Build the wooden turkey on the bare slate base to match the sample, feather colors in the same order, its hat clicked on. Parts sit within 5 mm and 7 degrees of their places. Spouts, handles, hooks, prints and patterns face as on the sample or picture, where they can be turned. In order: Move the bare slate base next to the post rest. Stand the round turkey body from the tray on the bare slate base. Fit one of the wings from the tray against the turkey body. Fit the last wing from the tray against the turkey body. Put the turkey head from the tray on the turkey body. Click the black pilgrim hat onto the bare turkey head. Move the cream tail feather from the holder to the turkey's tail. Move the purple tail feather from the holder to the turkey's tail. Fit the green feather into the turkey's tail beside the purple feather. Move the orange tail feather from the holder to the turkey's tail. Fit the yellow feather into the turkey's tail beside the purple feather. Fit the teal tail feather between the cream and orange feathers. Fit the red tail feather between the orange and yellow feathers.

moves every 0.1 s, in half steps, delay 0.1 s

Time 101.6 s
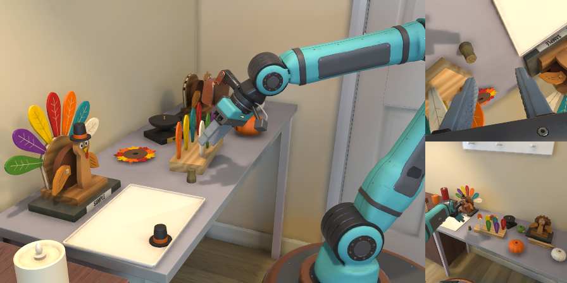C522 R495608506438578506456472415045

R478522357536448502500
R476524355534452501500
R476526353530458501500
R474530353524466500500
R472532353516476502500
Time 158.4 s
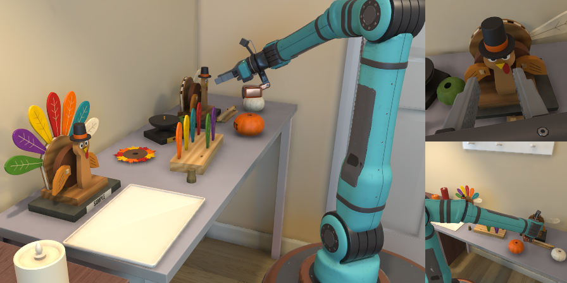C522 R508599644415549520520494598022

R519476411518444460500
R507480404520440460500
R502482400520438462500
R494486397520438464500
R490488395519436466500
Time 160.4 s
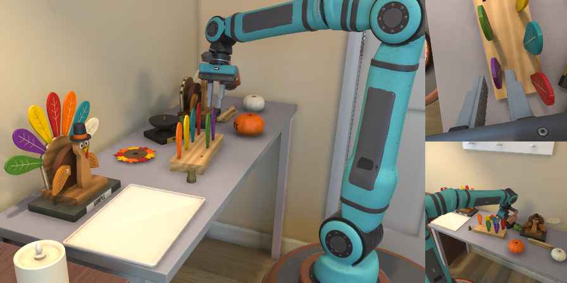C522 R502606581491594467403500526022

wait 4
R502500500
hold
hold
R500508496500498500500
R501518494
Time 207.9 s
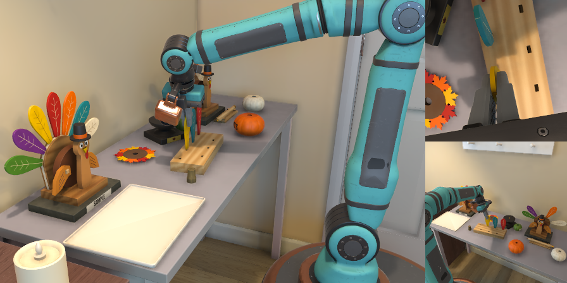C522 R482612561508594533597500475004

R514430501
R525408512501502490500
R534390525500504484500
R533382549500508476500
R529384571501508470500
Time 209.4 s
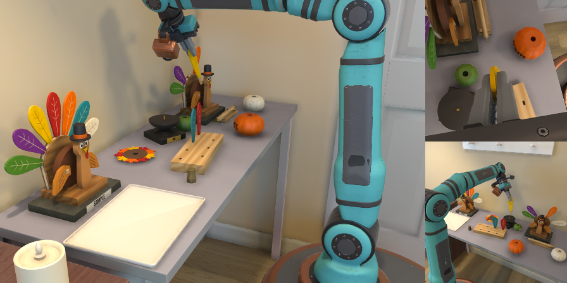C522 R484569610538580547590480462004

R463494649532498517500
R463502647530498519500
R466516645523498514500
R469528636517498512500
R479538610
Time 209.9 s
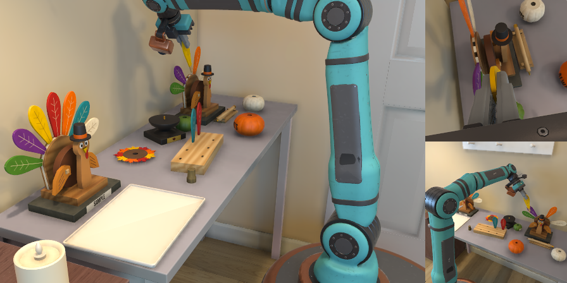C522 R477568636530574560591496460004

R488544579
R498536546
R500526522
R501514508
hold
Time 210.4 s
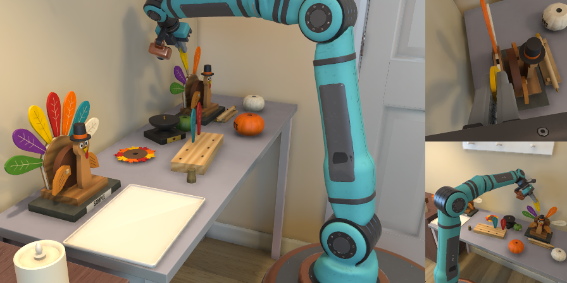C522 R475576652528572564592500460004

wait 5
R500496496
hold
hold
R500500496
R500504498
R500506498
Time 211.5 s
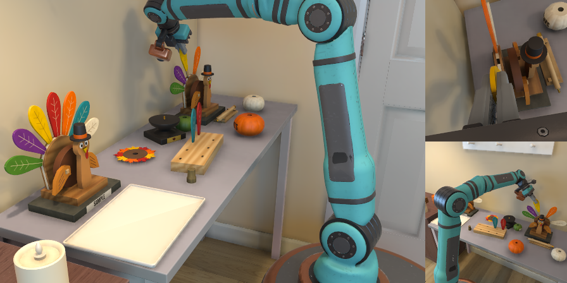C522 R475577652528572564592500460004

R502508500
R502510502
R504514502
R504518504
R505524507
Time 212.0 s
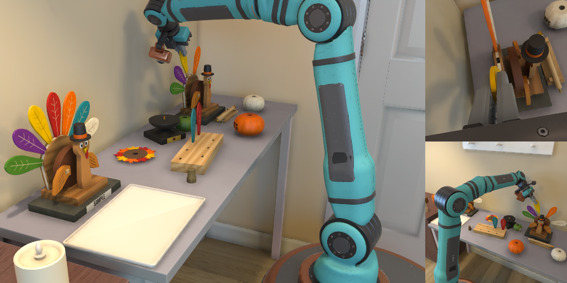C522 R475579653528572564592500460004

R505528509
R507528511
R505520507
hold
R502504500
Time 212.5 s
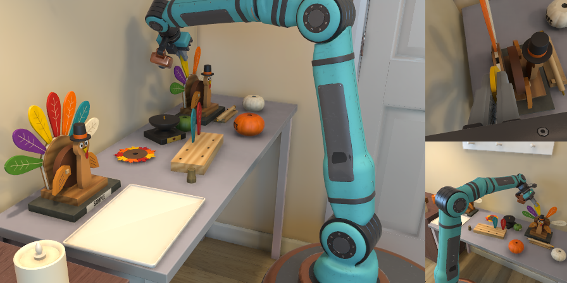C522 R475584655528572564592500460004

hold
hold
R500500498498500500512
hold
hold
R502498498
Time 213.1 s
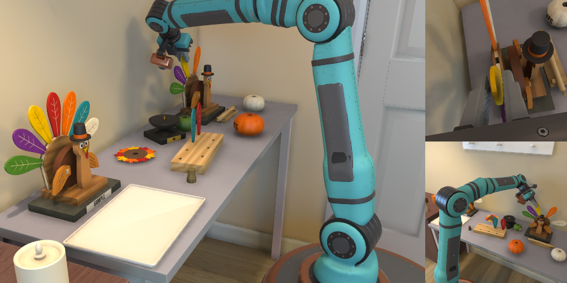C522 R475584655528572564592500460016

hold
hold
R499492492
R495484485
R490470475
R488458463
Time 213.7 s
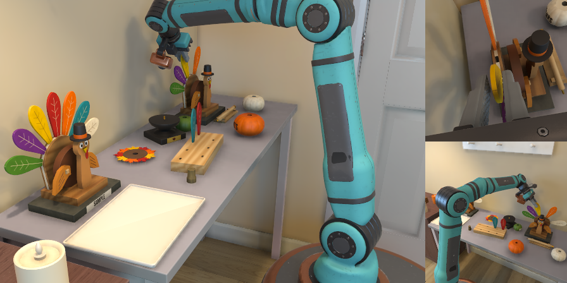C522 R475583654528572563592499460016

R483446448498502502500
R481442432496504502506
R485450404490506501500
R496468379486506501500
R506488360484506502500
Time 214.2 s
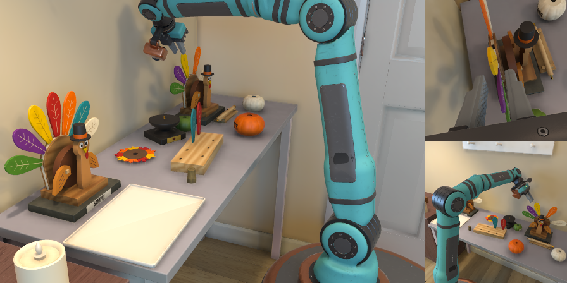C522 R472574640529575560591498458022

R514506353484504502500
R521520351486502503500
R523532351486500503500
R526538354488498503500
R528544356487496505500
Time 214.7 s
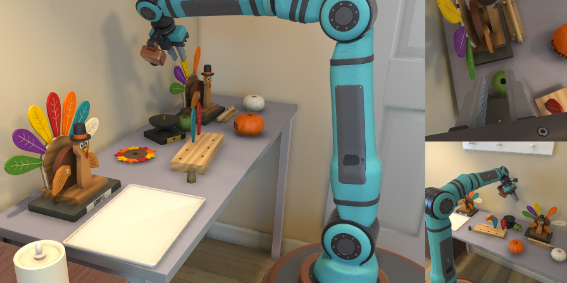C522 R474577614528580553590496457022

R530550360489492505500
R532556362489490505500
R531562366491488507500
R533570373491486507500
R533582385493482507500
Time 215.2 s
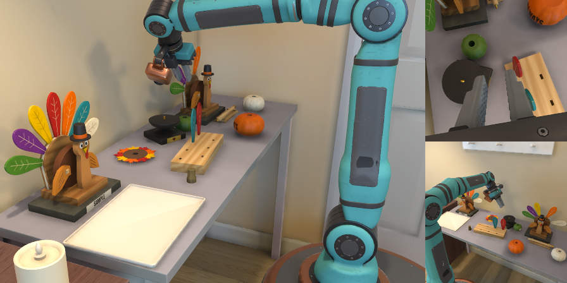C522 R480587587523584549593497463022

R534590403493480507500
R528586438495482508500
R521574472495486506500
R513552495
R508534505
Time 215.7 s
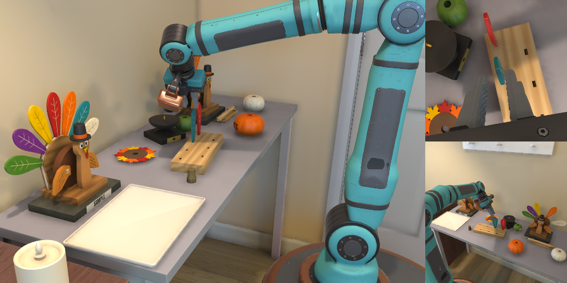C522 R485603572513586549597500474022

hold
hold
R502500502
hold
hold
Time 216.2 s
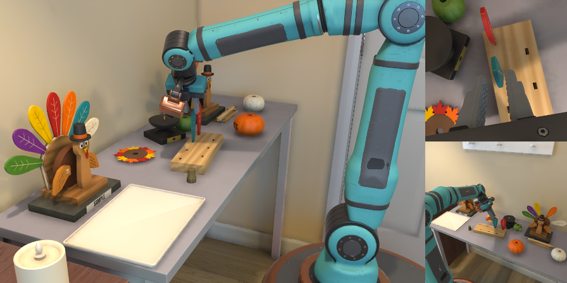C522 R485607573513587548597500475022

hold
hold
R502498500
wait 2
R505508507
R507520513
R508530519
R508534521
R506530519500498500500
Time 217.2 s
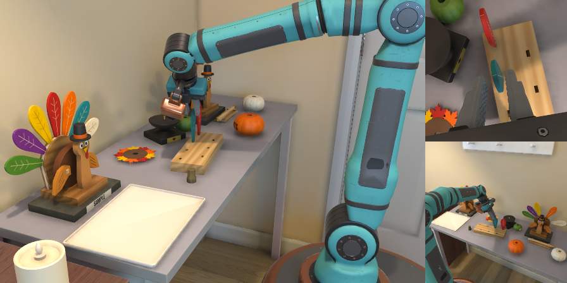C522 R486609575513587548597500475022

R505522513
R505512507
R504504502
hold
hold
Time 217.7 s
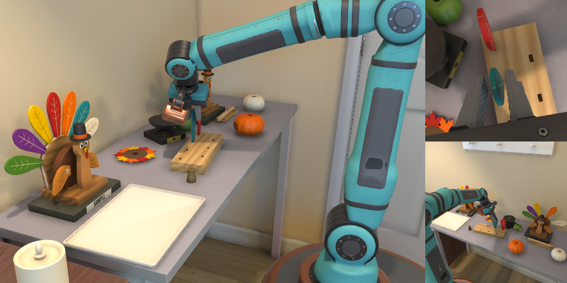C522 R487614577512587548597500476022

R502498500500500500478
hold
hold
hold
hold
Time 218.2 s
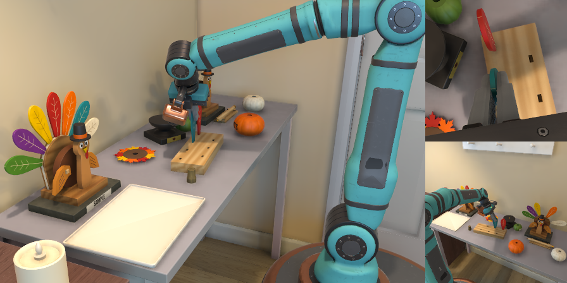C522 R487614578512587548597500476004

hold
R500492500
R500486500
R502472498
R502460498
R504444500492498497500
R507430507482496494500
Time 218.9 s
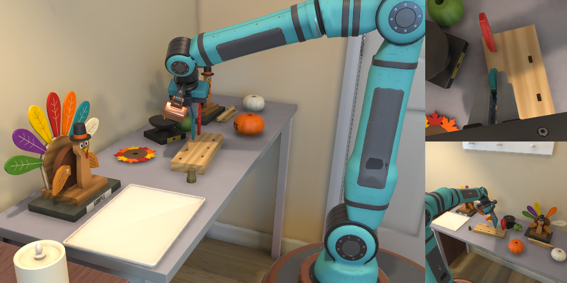C522 R487610577512587548597500476004

R516416522469492489500
R524404541457492488500
R532400561451494491500
R537402578448498495500
R539410592452502501500
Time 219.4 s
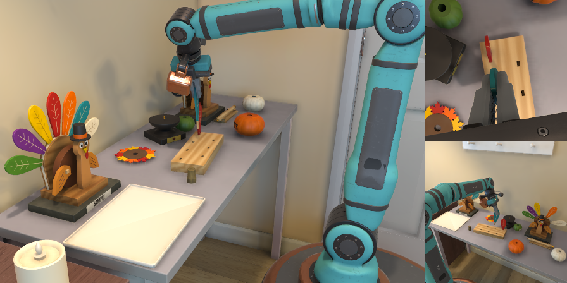C522 R489595582516594530598490481004

R542418603457506506500
R541426611463510510500
R541432615466514515500
R539438618468518517500
R538444622472520517500
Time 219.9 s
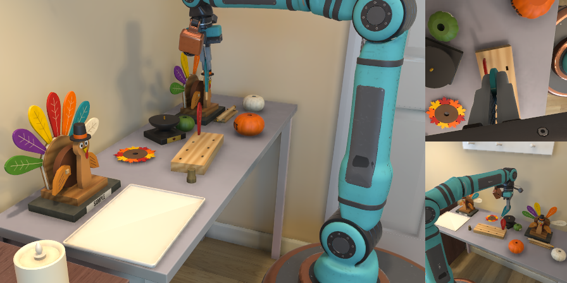C522 R498578605511599498597489480004

R536450626474520516500
R534454630478518516500
R533460632480518516500
R531464634483518514500
R531470636485516513500
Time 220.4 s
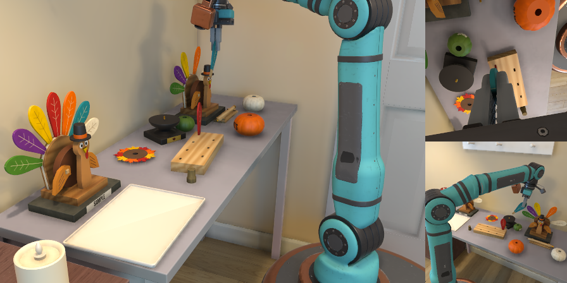C522 R504569627499598481595495470004

R527476637487514511500
R525482639489512509500
R520488641491510507500
R516496642
R512506642
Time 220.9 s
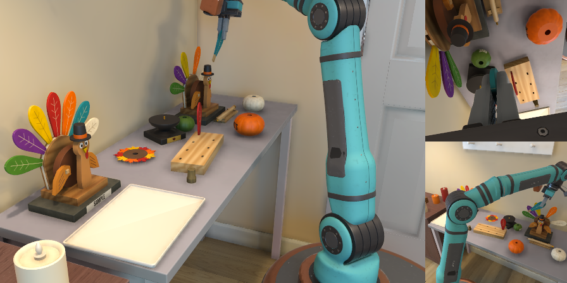C522 R509564658488595472592500461004

R502518641
R493530638
R477548630
R464564617
R446580595
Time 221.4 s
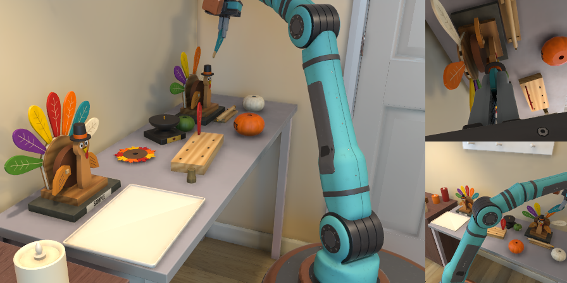C522 R508570686488595471592500460004

R435590572
R433586544
R440574522
R459550506
R478528496
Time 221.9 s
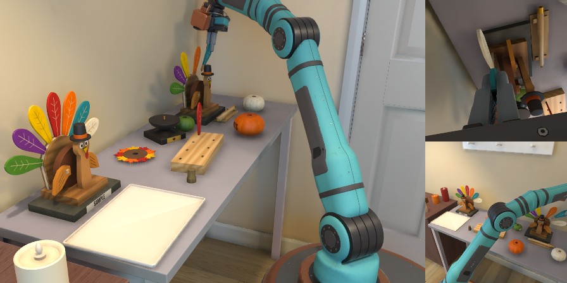C522 R497585698488595471592499460004

R491510493
hold
hold
hold
hold
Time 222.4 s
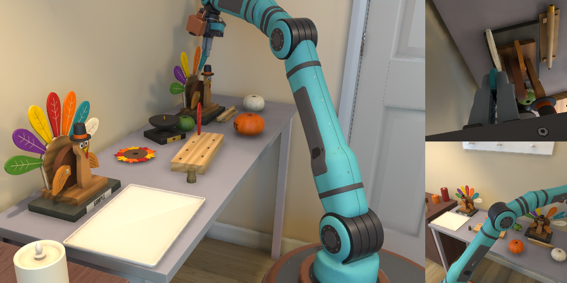C522 R494589697488595472592500460004

hold
hold
hold
R502496496
R503496494
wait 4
R498500496
R497502492
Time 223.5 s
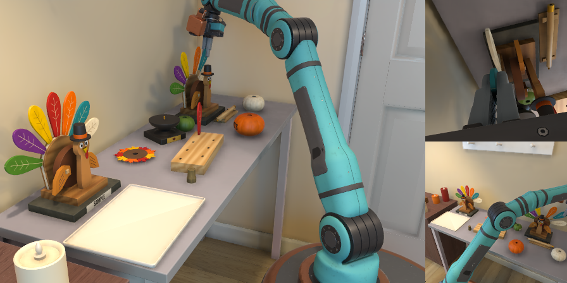C522 R494589697488595472592500460004

R495504489
R497504488
R497506488
R497506488
R495512485
